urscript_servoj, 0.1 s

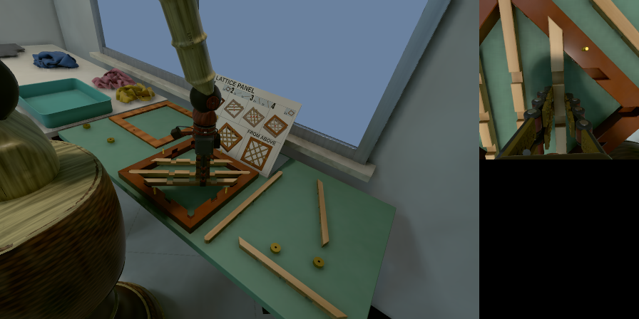R joints 25 12 43 107 0 18 26, 418 -181 55, 0 0 -100, -78 -63 0, 18. Torso joints 246. Base. Camera -67 -546 567, 73 37 -57, 52 -85 12
servoj([0.4387, 0.2013, 0.7520, 1.8603, -0.0039, 0.3214, 0.4557])
rq_move(221)
set_torso([0.246])
set_base([0.000, 0.000, 0.0000])

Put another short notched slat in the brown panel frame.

servoj([0.4382, 0.2068, 0.7542, 1.8570, -0.0033, 0.3177, 0.4561])
rq_move(238)
